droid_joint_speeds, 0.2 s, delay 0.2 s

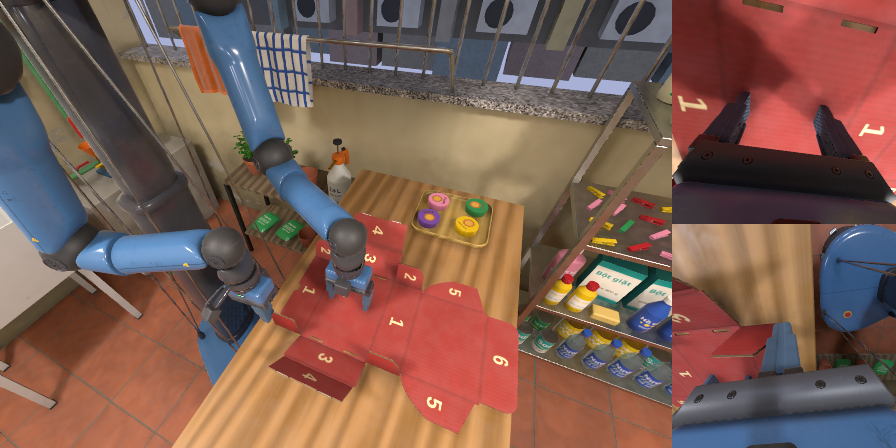R joints -18 -23 123 -3 -91 -73, 321 -148 946, 17 0 -98, -98 -1 -17, 0. L joints -31 16 77 0 -93 -59, 470 -18 915, 0 0 -100, 100 0 0, 80. Torso joints 831. Base. Camera 630 -379 1574, -32 63 -71, 91 41 -5

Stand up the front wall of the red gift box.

[0.09, 0.28, 0.05, 0.01, -0.32, -0.11, 1.00, 0.00, 0.00, 0.00, 0.00, 0.00, 0.00, 0.15, -0.002, 0.000, 0.000, 0.00]
